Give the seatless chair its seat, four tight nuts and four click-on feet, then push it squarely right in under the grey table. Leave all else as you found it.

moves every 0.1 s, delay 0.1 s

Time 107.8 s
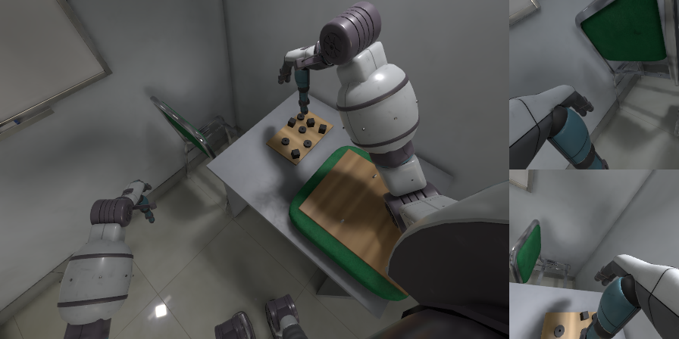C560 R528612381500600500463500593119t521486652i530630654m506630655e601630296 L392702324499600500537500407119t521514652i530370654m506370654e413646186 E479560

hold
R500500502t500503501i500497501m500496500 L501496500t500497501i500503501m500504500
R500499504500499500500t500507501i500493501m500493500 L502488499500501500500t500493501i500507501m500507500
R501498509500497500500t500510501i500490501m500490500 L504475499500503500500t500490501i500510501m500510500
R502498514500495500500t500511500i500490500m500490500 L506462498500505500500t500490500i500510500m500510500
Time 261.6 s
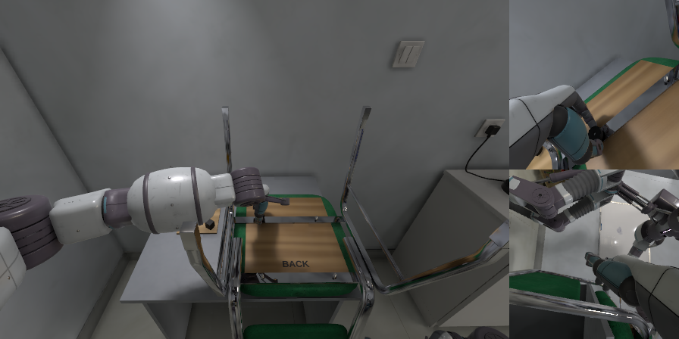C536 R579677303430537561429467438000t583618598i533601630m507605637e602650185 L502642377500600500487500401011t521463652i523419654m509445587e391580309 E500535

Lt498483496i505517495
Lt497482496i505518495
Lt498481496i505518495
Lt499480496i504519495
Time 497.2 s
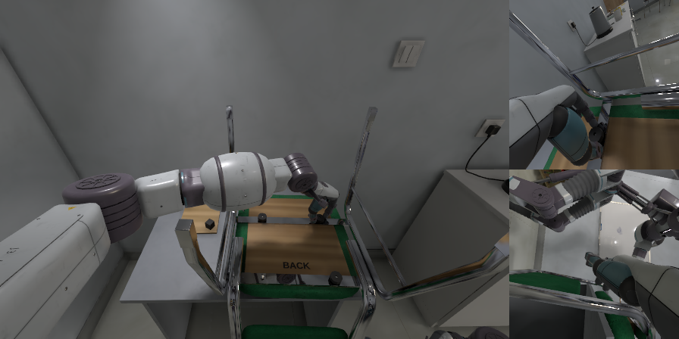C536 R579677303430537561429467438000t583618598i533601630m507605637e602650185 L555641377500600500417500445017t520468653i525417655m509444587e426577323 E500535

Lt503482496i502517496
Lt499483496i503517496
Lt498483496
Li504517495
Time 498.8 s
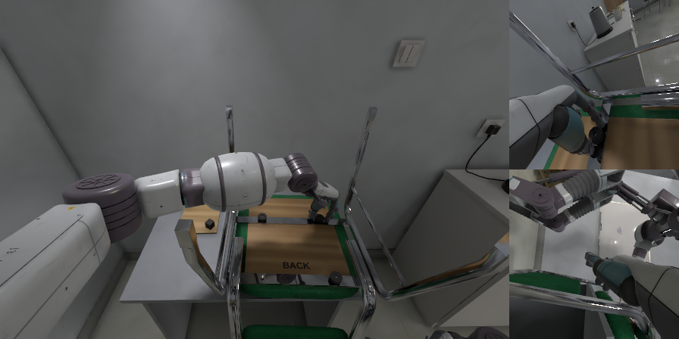C536 R579677303430537561429467438000t583618598i533601630m507605637e602650185 L554642376500600500417500445005t503460653i541425655m509444587e426577323 E500535

Lt517508500i485493500
Lt512501499i490500499
Lt506491498i496510498
Lt503483497i500517497
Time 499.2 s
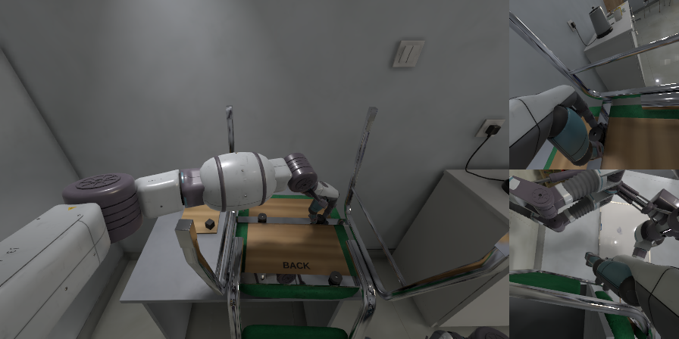C536 R579677303430537561429467438000t583618598i533601630m507605637e602650185 L555641376500600500417500445016t521467653i525418655m509444587e426577323 E500535

Lt499482496i502518496
Lt498483496
Lt498482496i504517495
Lt498482496i505518495
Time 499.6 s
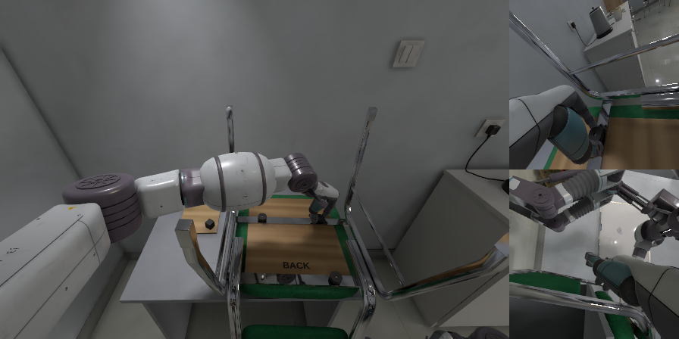C536 R579677303430537561429467438000t583618598i533601630m507605637e602650185 L555641376500600500417500445013t520465653i524421655m509444587e426577323 E500535

Lt497480496i505518495
Lt497479496i504519494
Lt498478496i503520494
Lt500478496i501520494
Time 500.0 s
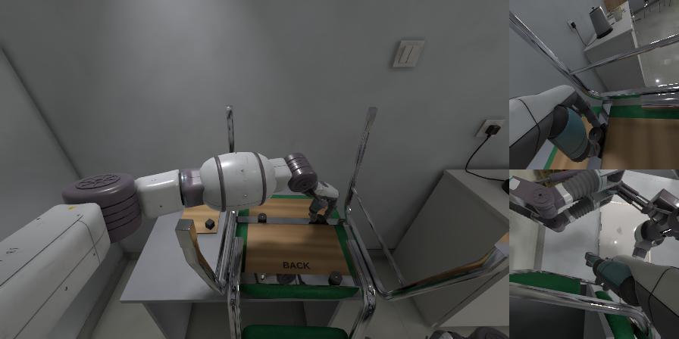C536 R579677303430537561429467438000t583618598i533601630m507605637e602650185 L555641376500600500417500444010t512463654i533422655m509444587e426577323 E500535

Lt503478497i499520494
Lt496495500i503505500
Lt497498500i504502500
Lt496500499i504500499
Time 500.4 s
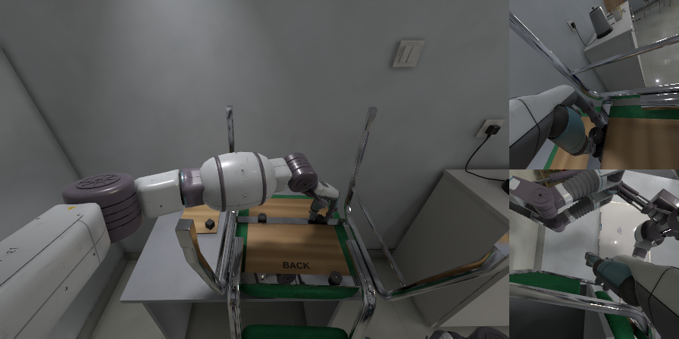C536 R579677303430537561429467438000t583618598i533601630m507605637e602650185 L555641376500600500417500444003t504459654i540426656m509444587e426577323 E500535

Lt499502500i501498499
L500501500t505506500i495494500
Lt513509500i488491500
Lt517509500i484492500
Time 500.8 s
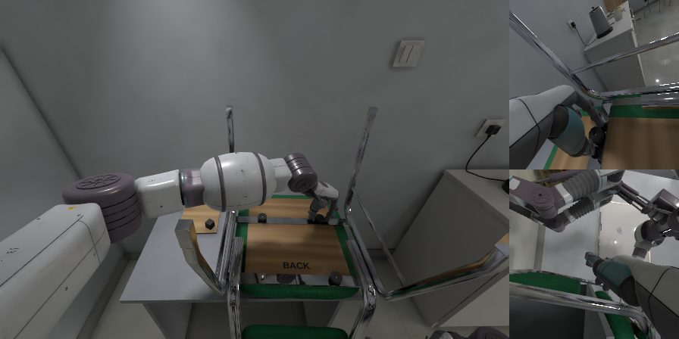C536 R579677303430537561429467438000t583618598i533601630m507605637e602650185 L554642376500600500417500445009t506462654i539422655m509444587e426577323 E500535

Lt513504499i487497499
Lt508495499i494506499
Lt504486497i499514497
Lt503481496i501518496
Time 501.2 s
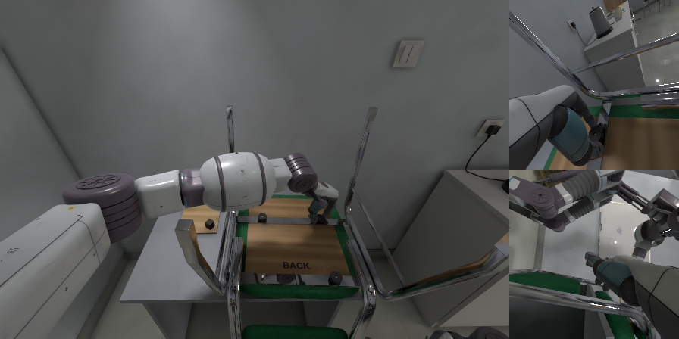C536 R579677303430537561429467438000t583618598i533601630m507605637e602650185 L554642376500600500417500445015t521467653i524419655m509444587e426577323 E500535

Lt499482496i502518495
Li504518495
Lt498481496i505518495
Lt498480496i506519495
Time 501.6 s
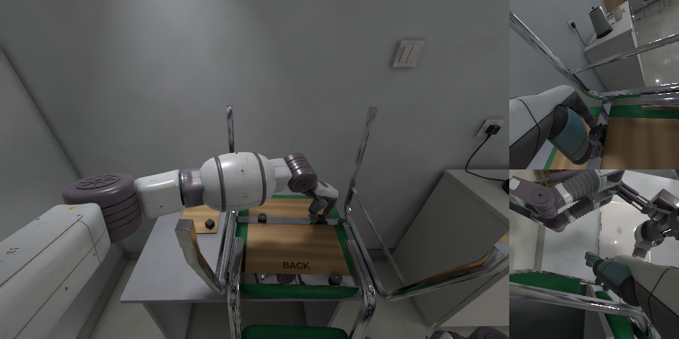C536 R579677303430537561429467438000t583618598i533601630m507605637e602650185 L555642376500600500417500445013t519466653i525420655m509444587e426577323 E500535

Lt498479496i505519495
Lt500479496i504520494
Lt502479497i502520495
Lt504479498i499519495
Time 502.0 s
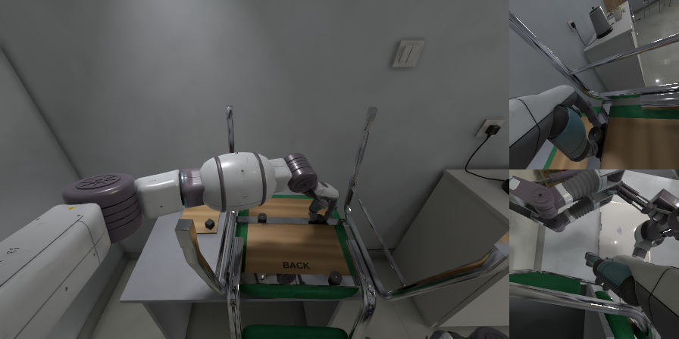C536 R579677303430537561429467438000t583618598i533601630m507605637e602650185 L555642376500600500417500444006t509461653i535424655m509444587e426577323 E500535

Li497518495
Lt498498500i503501499
Lt496501500i504499500
Lt497503500i503497500
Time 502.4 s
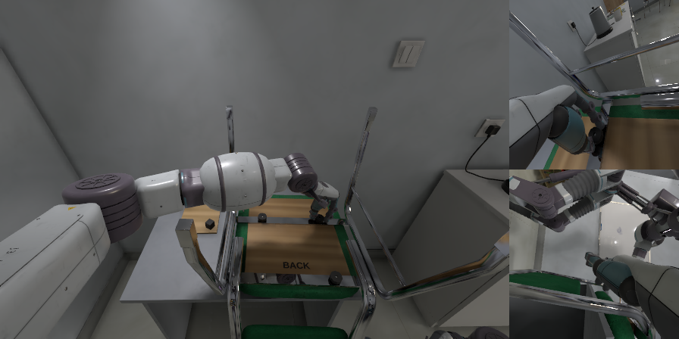C536 R579677303430537561429467438000t583618598i533601630m507605637e602650185 L555641376500600500417500444000t504457653i541428655m509444587e426577323 E500535

Lt502506500i498494500
Lt510509500i491491500
Lt516510500i485491500
Lt515507500i485494500
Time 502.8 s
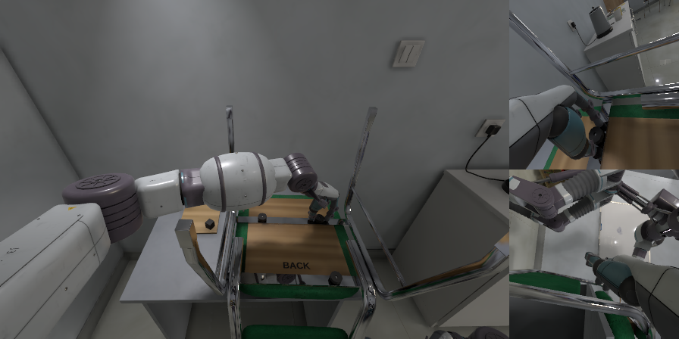C536 R579677303430537561429467438000t583618598i533601630m507605637e602650185 L554642376500600500417500445012t509464654i536420655m509444587e426577323 E500535

Lt510499499i491502499
Lt505489498i497512498
Lt503483496i501518496
Lt499483496i502517496
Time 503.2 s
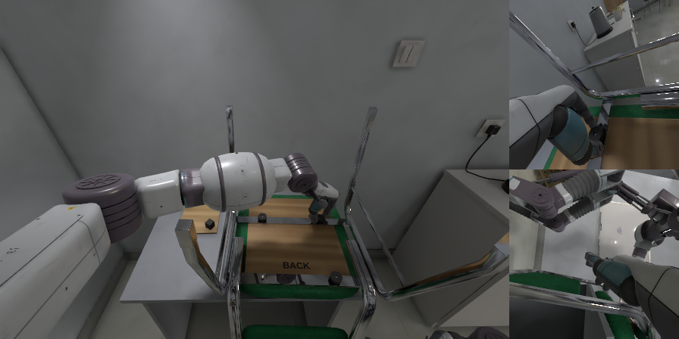C536 R579677303430537561429467438000t583618598i533601630m507605637e602650185 L555642376500600500417500445013t521466653i524420655m509444587e426577323 E500535

Li503517495
Lt498482496i504517495
Lt498482496i505517495
Lt498481496i505518495
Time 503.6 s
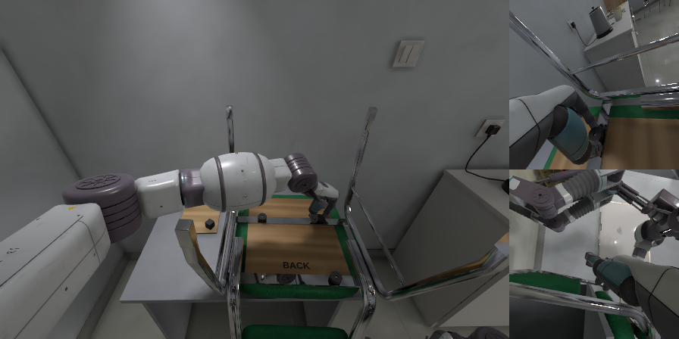C536 R579677303430537561429467438000t583618598i533601630m507605637e602650185 L555642376500600500417500444011t517465653i526421655m509444587e426577323 E500535

Lt499480497i504518495
Lt500479497i502519495
Lt502479497i501519494
Lt504479497i499519494
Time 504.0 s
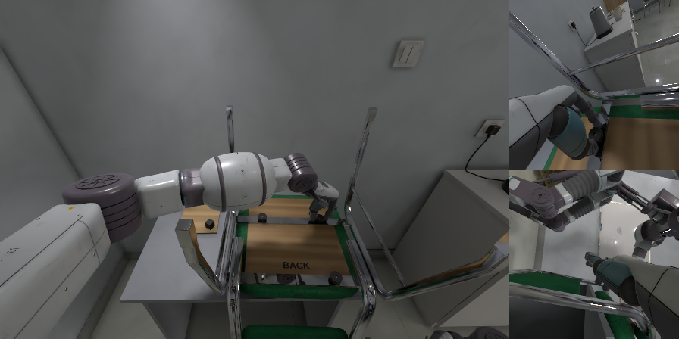C536 R579677303430537561429467438000t583618598i533601630m507605637e602650185 L555641376500600500417500444007t510461653i534424655m509444587e426577323 E500535

Lt496496500i503504500
Lt495500500i503500500
Lt496501500i504499500
Lt500504500i501496500
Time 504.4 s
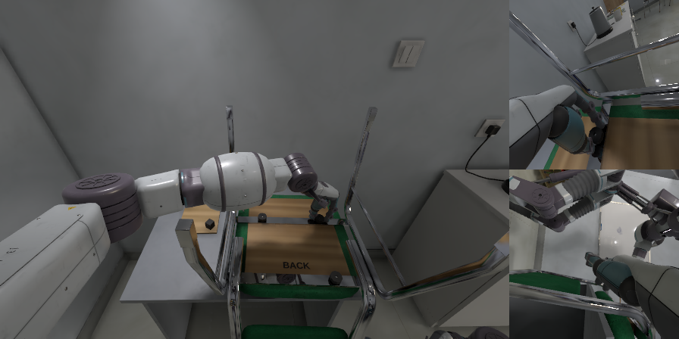C536 R579677303430537561429467438000t583618598i533601630m507605637e602650185 L555641376500600500417500444002t503458653i541427655m509444587e426577323 E500535

Lt507508500i494492500
Lt514510500i486491500
Lt517508500i484493500
Lt512502499i488499499
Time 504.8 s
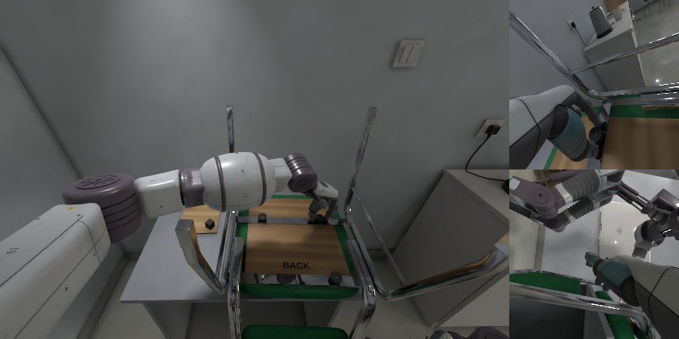C536 R579677303430537561429467438000t583618598i533601630m507605637e602650185 L554642376500600500417500445015t512466654i532418655m509444587e426577323 E500535

Lt507493498i495508498
Lt503485497i500515497
Lt503482496i502517496
Lt499483496i503517495
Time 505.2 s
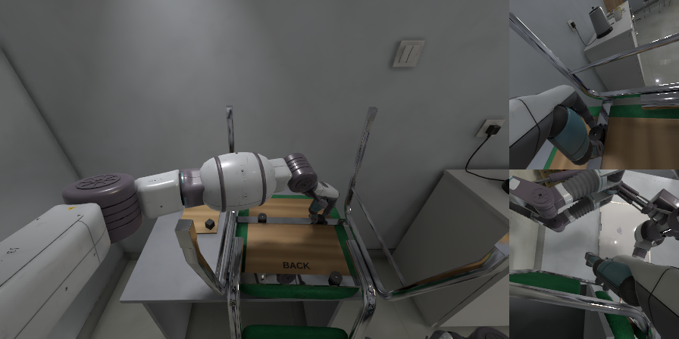C536 R579677303430537561429467438000t583618598i533601630m507605637e602650185 L555642376500600500417500445013t521465653i524420655m509444587e426577323 E500535

Lt498483496
Lt497482496i504518495
Lt497481496i505518495
Lt497480496i505519495
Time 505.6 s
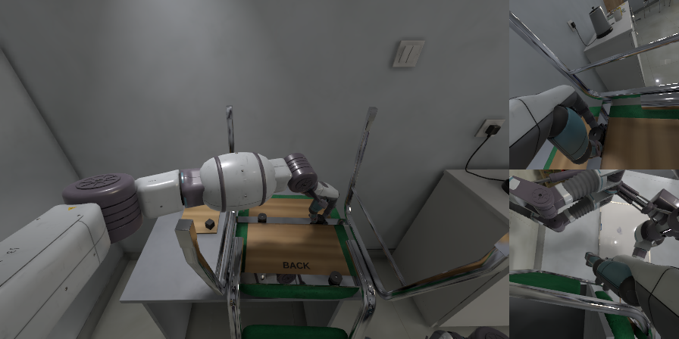C536 R579677303430537561429467438000t583618598i533601630m507605637e602650185 L555642376500600500417500444012t517464653i527421655m509444587e426577323 E500535

Lt499479497i504519495
Lt501478497i502520495
Lt503479497i500520494
Lt504479497
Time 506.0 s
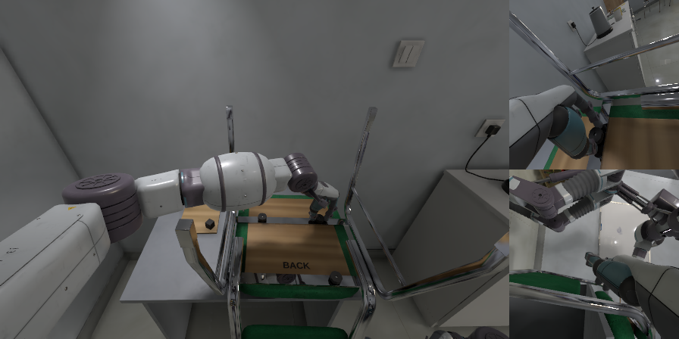C536 R579677303430537561429467438000t583618598i533601630m507605637e602650185 L555641376500600500417500444005t508460654i537425656m509444587e426577323 E500535

Lt496498499i502502499
Lt495501500i503499500
Lt498502500i502497500
Lt504506500i497494500
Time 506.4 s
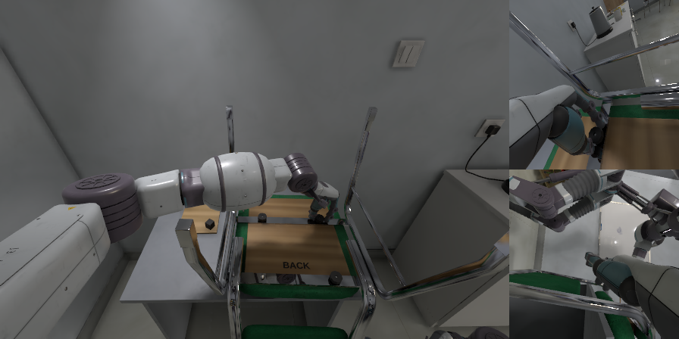C536 R579677303430537561429467438000t583618598i533601630m507605637e602650185 L554641376500600500417500444003t502459653i542427655m509444587e426577323 E500535

Lt512509500i489491500
Lt516509500i484492500
Lt514505500i486496500
Lt509497499i493504499
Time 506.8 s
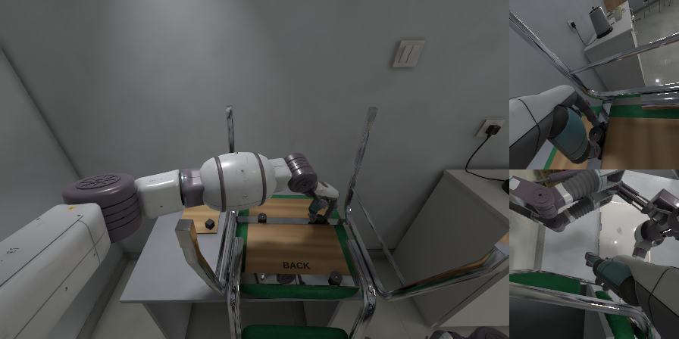C536 R579677303430537561429467438000t583618598i533601630m507605637e602650185 L555642376500600500417500445016t516467654i529417655m509444587e426577323 E500535

Lt505488497i499513497
Lt503482496i501518496
Lt499482496i502518495
Li503518495
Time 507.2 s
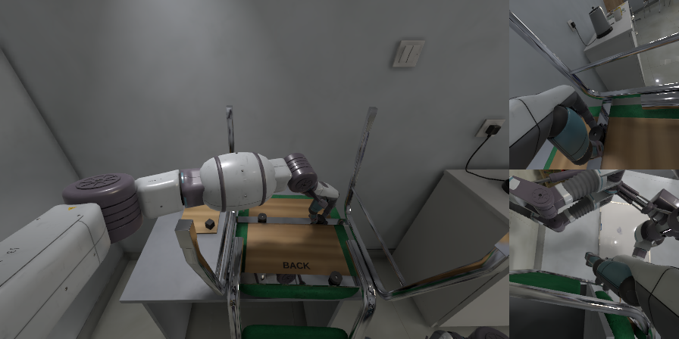C536 R579677303430537561429467438000t583618598i533601630m507605637e602650185 L555642376500600500417500445013t521466653i524420655m509444587e426577323 E500535

Lt498482496i504518495
Lt498481496i505518495
Lt497480496i505519494
Lt498479496i504520494
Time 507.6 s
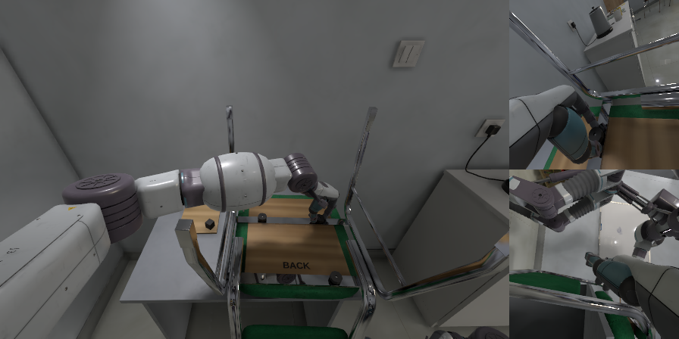C536 R579677303430537561429467438000t583618598i533601630m507605637e602650185 L555641376500600500417500444012t516465653i529420655m509444587e426577323 E500535

Lt500478496i503521494
Lt502478497
Li498519495
Lt498497500i503503500
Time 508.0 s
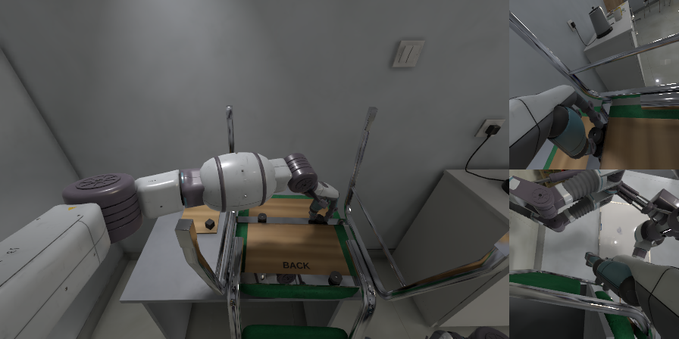C536 R579677303430537561429467438000t583618598i533601630m507605637e602650185 L555642376500600500417500444002t505458653i538427655m509444587e426577323 E500535

Lt497501500i504499500
L500501501t497502500i504498499
Lt501505500i499495499
Lt508508500i492492500
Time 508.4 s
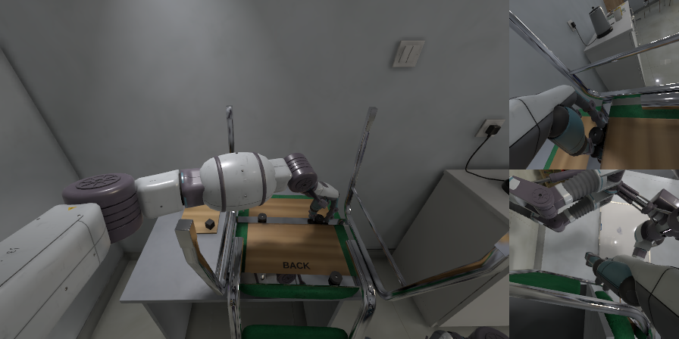C536 R579677303430537561429467438000t583618598i533601630m507605637e602650185 L554642376500600500417500444003t502459653i543426654m509444587e426577323 E500535

Lt515510500i485491500
Lt516508500i484493500
Lt511501500i490500500
Lt506491499i496510499
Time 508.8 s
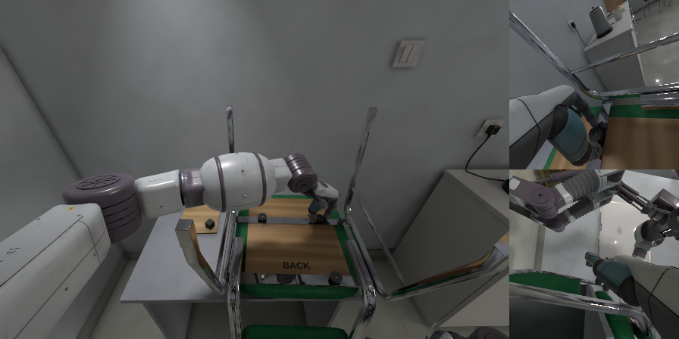C536 R579677303430537561429467438000t583618598i533601630m507605637e602650185 L555642376500600500417500445018t518469653i526416654m509444587e426577323 E500535

Lt503483497i500517497
Lt499482496i502518496
Li503517495
Lt498483496i504517495
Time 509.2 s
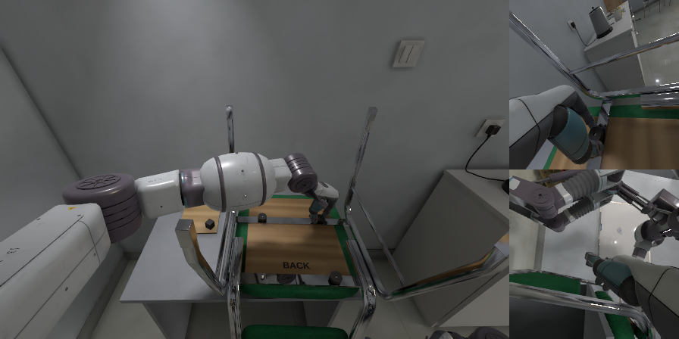C536 R579677303430537561429467438000t583618598i533601630m507605637e602650185 L555642376500600500417500445013t521465653i523421655m509444587e426577323 E500535

Lt498482496i505517495
Lt498481496i505518495
Lt499480496i505518494
Lt500479497i504519495
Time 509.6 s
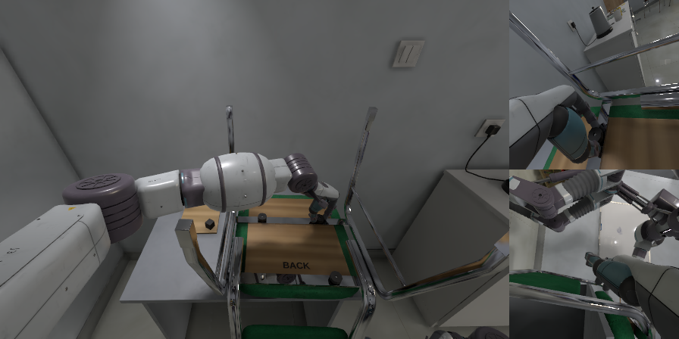C536 R579677303430537561429467438000t583618598i533601630m507605637e602650185 L555642376500600500417500444010t514463653i530422655m509444587e426577323 E500535

Lt501479497i502519495
Lt503479498i499519495
Lt497496500i503503500
Lt496499500i503500500
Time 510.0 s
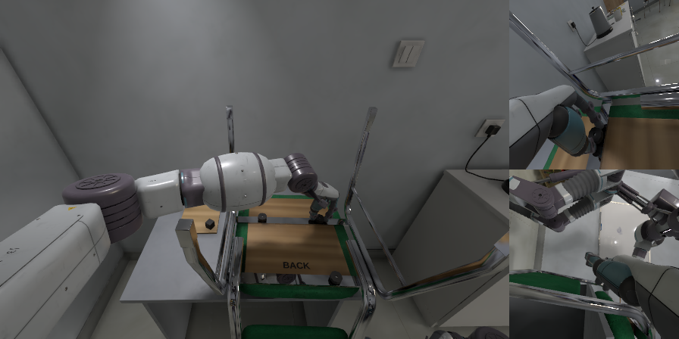C536 R579677303430537561429467438000t583618598i533601630m507605637e602650185 L555641376500600500417500444001t506458654i539428655m509444587e426577323 E500535

Lt496501499i504499499
Lt499503499i502497499
Lt505507500i496493500
Lt513510500i488490500
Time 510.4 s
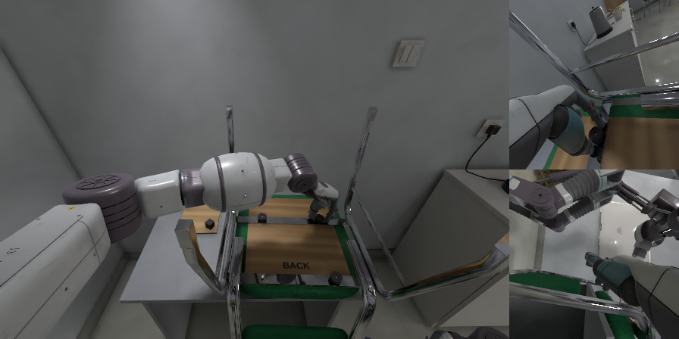C536 R579677303430537561429467438000t583618598i533601630m507605637e602650185 L554642376500600500417500444004t503459653i542425654m509444587e426577323 E500535

Lt517509500i484492500
Lt513504500i487497500
Lt508495499i494506499
Lt504486497i499515497
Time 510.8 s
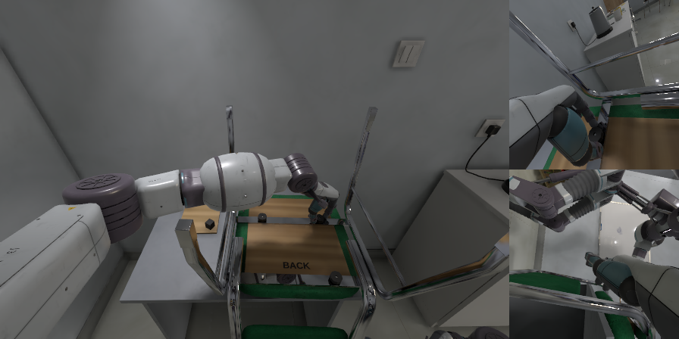C536 R579677303430537561429467438000t583618598i533601630m507605637e602650185 L555642376500600500417500445017t520468653i525417655m509444587e426577323 E500535

Lt503482496i501518496
Lt498483497i502517496
Lt498483496i503517495
Lt497482496i504517495
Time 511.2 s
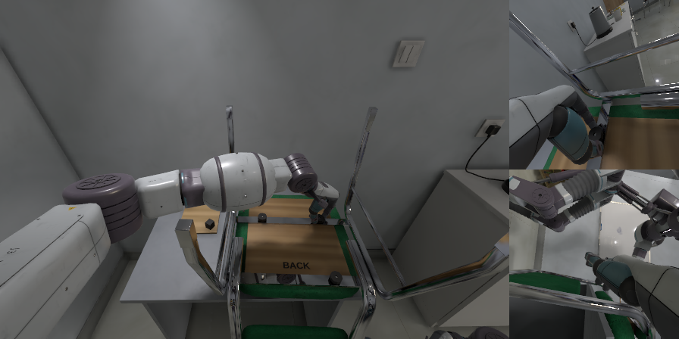C536 R579677303430537561429467438000t583618598i533601630m507605637e602650185 L555642376500600500417500445012t520465653i524421655m509444587e426577323 E500535

Lt497481496i505518495
Lt497480496i505518494
Lt499479496i505519494
Lt500479497i502519495
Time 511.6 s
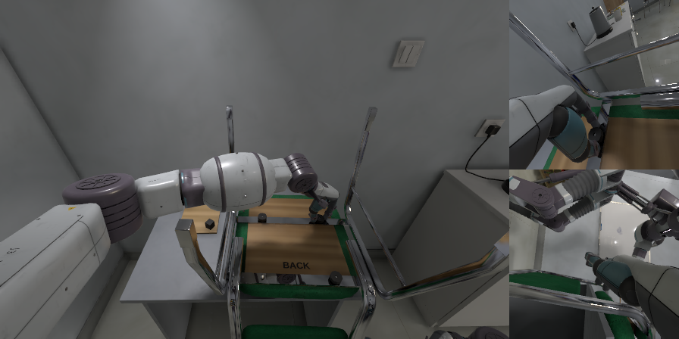C536 R579677303430537561429467438000t583618598i533601630m507605637e602650185 L555642376500600500417500444009t513463653i531422655m509444587e426577323 E500535

Lt502479497i500519495
Lt504480497i497519494
Lt496497499i504503499
Lt495500500i505500500
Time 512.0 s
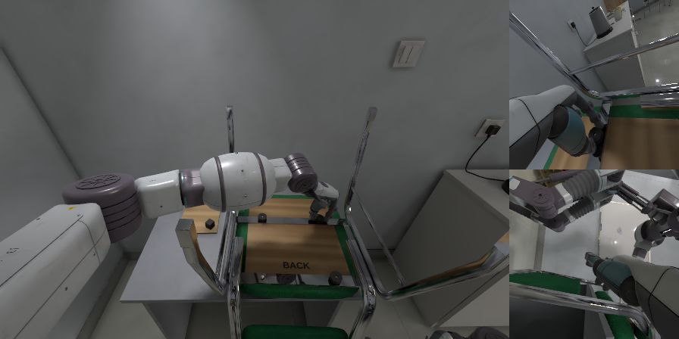C536 R579677303430537561429467438000t583618598i533601630m507605637e602650185 L555641376500600500417500444003t506458653i539427655m509444587e426577323 E500535

Lt496501500i503498500
Lt502505500i498495500
Lt510508500i491491500
Lt516509500i485491500
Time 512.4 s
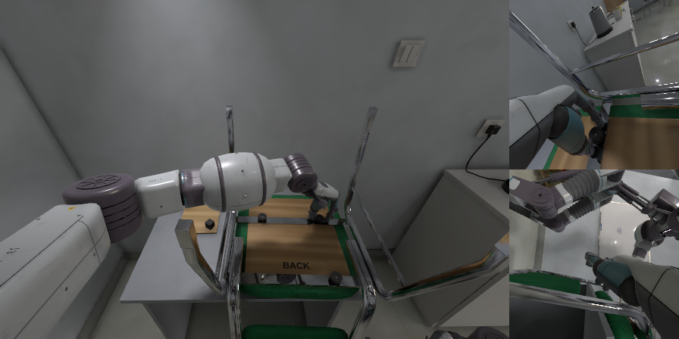C536 R579677303430537561429467438000t583618598i533601630m507605637e602650185 L554642376500600500417500444007t504461653i540424655m509444587e426577323 E500535

Lt515507500i485494500
Lt510499499i491502499
Lt505489498i497512498
Lt503483496i501518496
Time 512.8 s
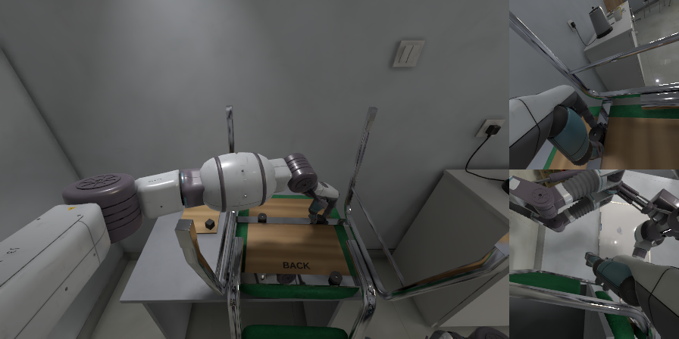C536 R579677303430537561429467438000t583618598i533601630m507605637e602650185 L555642376500600500417500445015t520467653i524418655m509444587e426577323 E500535

Lt499483496i502518495
Lt499483496i503517495
Lt498482496i504517495
Lt498481496i505518495
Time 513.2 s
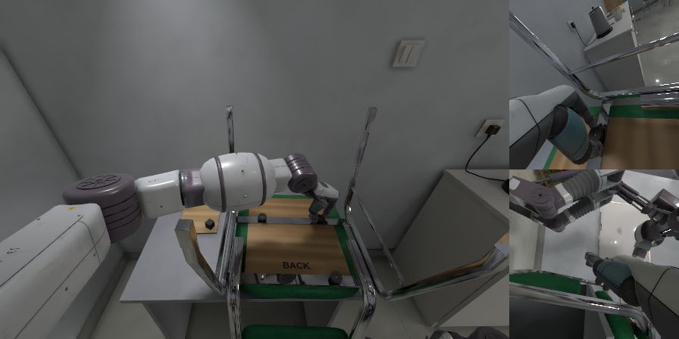C536 R579677303430537561429467438000t583618598i533601630m507605637e602650185 L555642376500600500417500445012t519465653i524420655m509444587e426577323 E500535

Lt497480496i505519495
Lt498479496i505519494
Lt499478496i503520494
Lt501478497i501520495
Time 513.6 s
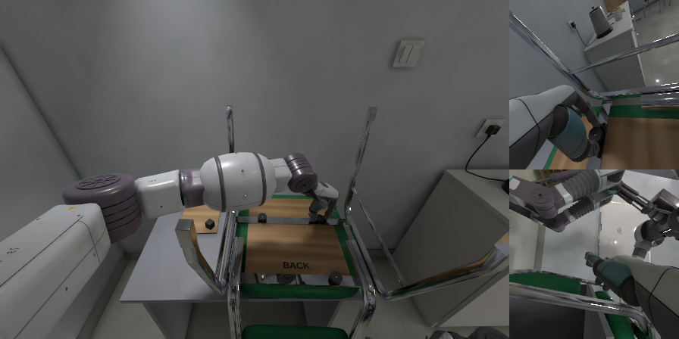C536 R579677303430537561429467438000t583618598i533601630m507605637e602650185 L555642376500600500417500444009t511463653i533422655m509444587e426577323 E500535

Lt503479497i498520494
Lt497496500i503505500
Lt496499499i504501499
Lt496500500i504499499
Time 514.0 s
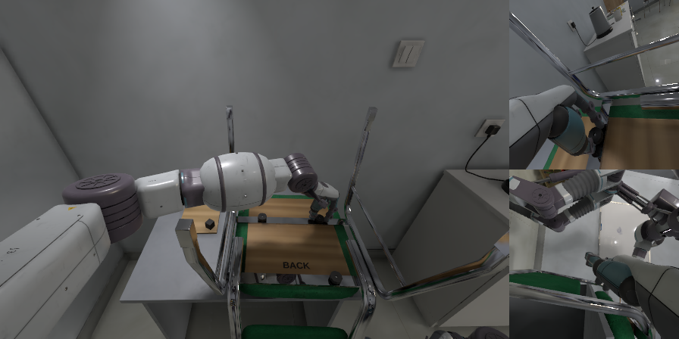C536 R579677303430537561429467438000t583618598i533601630m507605637e602650185 L555641376500600500417500444003t504459653i540427656m509444587e426577323 E500535

Lt500502500i500497499
Lt507507500i494493500
Lt515510500i487491500
Lt517509500i484493500
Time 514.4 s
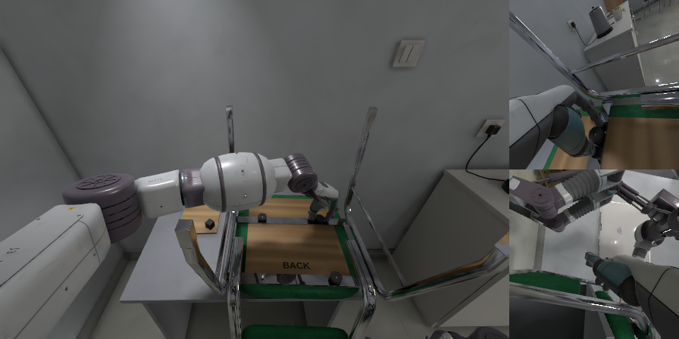C536 R579677303430537561429467438000t583618598i533601630m507605637e602650185 L555642376500600500417500444007t504461654i540423655m509444587e426577323 E500535

Lt512503500i488498500
Lt507493498i495508498
Lt503484497i500516497
Lt503481496i502518496
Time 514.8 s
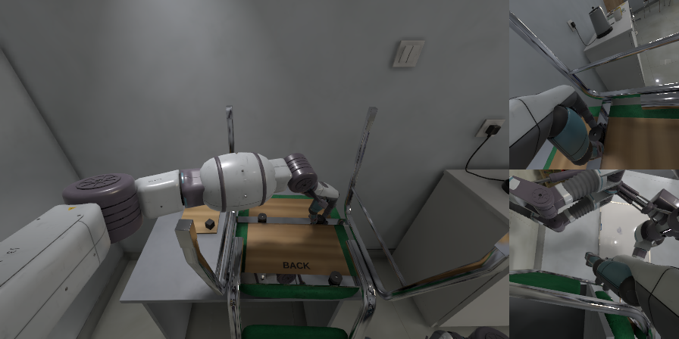C536 R579677303430537561429467438000t583618598i533601630m507605637e602650185 L555642376500600500417500445015t521467653i524419654m509444587e426577323 E500535

L500500500t499482496i503518496
Lt498482496
Lt497481496i504518495
Lt498480495i505519494
Lt499479496i505519494
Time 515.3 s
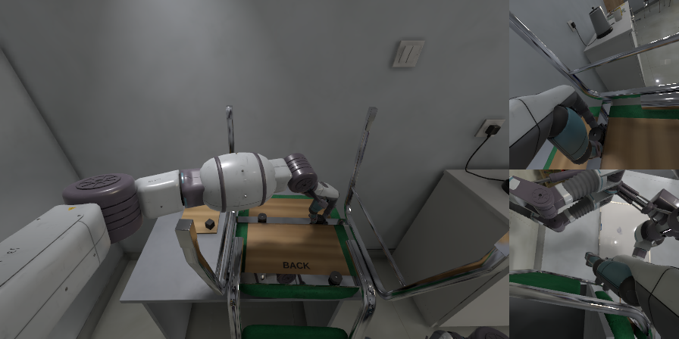C536 R579677303430537561429467438000t583618598i533601630m507605637e602650185 L555642376501600500417500445013t517466654i526420655m509444587e426577323 E500535

Lt500478496i503519494
Lt502479497i501519495
Lt504479497i499519495
hold
